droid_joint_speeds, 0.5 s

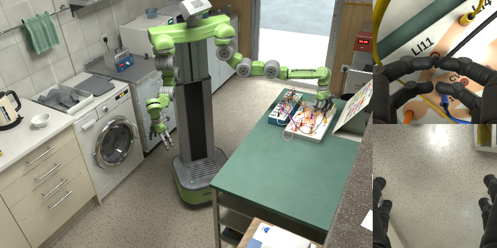R joints 26 -37 95 56 113 157 58, 396 -341 905, -2 3 -100, 87 48 0, 126, tips 18 -74 147, 18 74 147, -18 74 147, -18 -74 147. L joints 58 45 32 16 42 -103 70, 449 714 869, 21 3 -98, 11 -99 -1, 4, tips 18 11 130, 18 -10 130, -18 -9 130, -18 9 130. Torso joints 669. Base. Camera 1962 -517 2111, -80 17 -57, 27 96 -9

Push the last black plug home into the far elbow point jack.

[-0.02, 0.01, 0.00, -0.01, -0.01, 0.00, 0.01, 0.00, 0.000, 0.000, 0.000, 0.000, 0.000, 0.000, 0.000, 0.000, 0.000, 0.000, 0.000, 0.000, 0.00, 0.03, -0.15, 0.00, -0.06, 0.14, -0.08, 1.00, 0.000, -0.003, 0.000, 0.000, 0.005, -0.002, 0.000, 0.004, -0.002, 0.000, -0.004, -0.002, -0.001, 0.000, 0.000, 0.000]
